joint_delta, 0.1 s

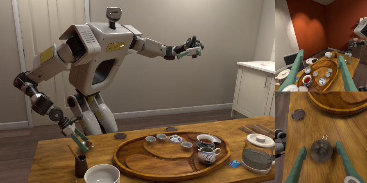R joints -28 24 38 122 -64 -12 -163, 212 -416 31, 44 39 -81, 67 -74 0, 110. L joints 86 51 -43 96 -46 43 -131, 603 158 516, 4 -100 -7, -97 -2 -25, 124. Torso joints 469. Camera 1026 -1272 711, -46 84 -30, 87 49 2

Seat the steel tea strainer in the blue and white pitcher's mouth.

R500500500500500500500460
